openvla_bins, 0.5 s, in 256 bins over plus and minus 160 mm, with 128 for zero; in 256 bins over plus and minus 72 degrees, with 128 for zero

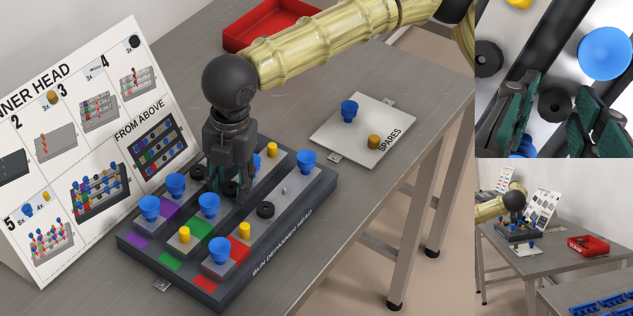R -12 48 1287, 0 71 70, 94 24 -24, 38. Base. Camera 1871, 0 -71 -70

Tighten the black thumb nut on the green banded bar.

128 128 128 128 56 57 86 128 128 128
